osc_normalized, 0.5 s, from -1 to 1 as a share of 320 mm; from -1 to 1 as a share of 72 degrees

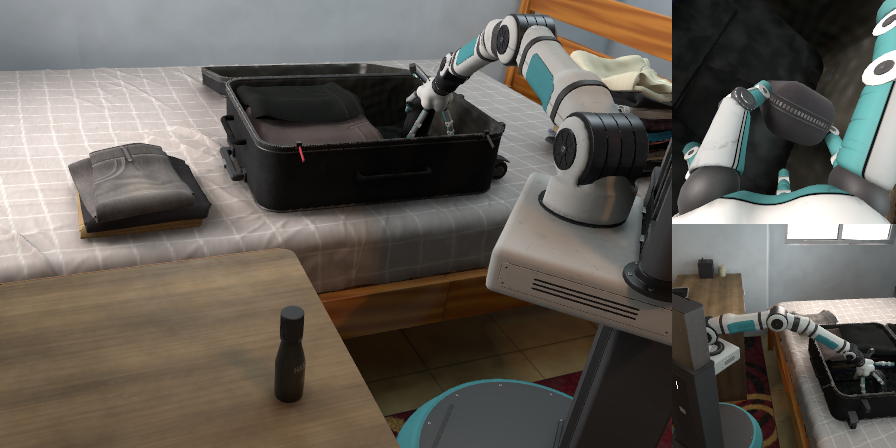R 565 -731 722, 45 -53 -72, -86 -46 -19, 122, tips 0 -38 155, 111 -36 130, 30 43 153, -69 95 129, -117 -38 124. Camera 73 1041 1354, 33 -80 -50, -90 -42 7

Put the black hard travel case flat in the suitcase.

[-0.111, 0.106, -0.032, 0.132, 0.077, -0.011, -0.35, 0.000, 0.000, 0.000, 0.000, 0.000, 0.000, 0.000, 0.000, 0.000, 0.000, 0.000, 0.000, 0.000, 0.000, 0.000]
